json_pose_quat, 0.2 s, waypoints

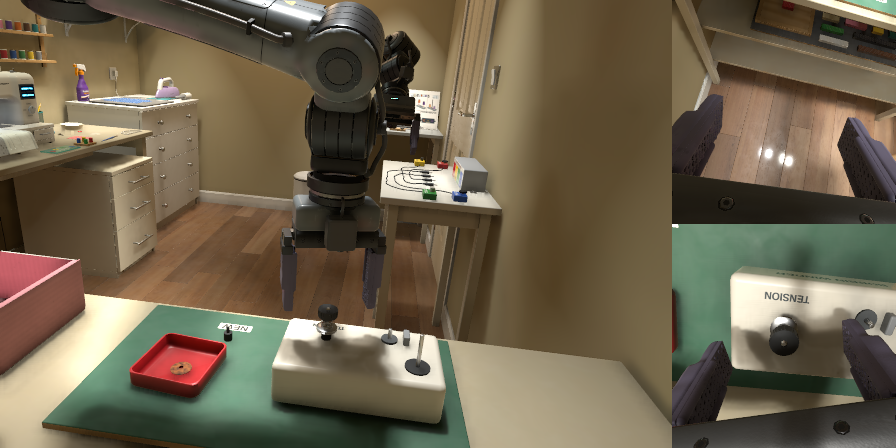R 395 -518 923, 0 0 -100, 96 29 0, 90. L 455 4 1034, 1 -69 -72, -100 -5 3, 94. Base. Camera 441 -1014 1190, -9 94 -33, 99 12 7
{"right": {"position": [0.395, -0.518, 0.923], "rotation": [0.001, 0.594, 0.805, -0.001], "gripper": 0.090}, "left": {"position": [0.455, 0.004, 1.034], "rotation": [0.267, 0.676, -0.635, 0.262], "gripper": 0.094}, "base": [0.000, 0.000, 0.000]}

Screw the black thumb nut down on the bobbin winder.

{"right": {"position": [0.383, -0.512, 0.954], "rotation": [0.015, 0.558, 0.830, -0.001], "gripper": 0.094}}
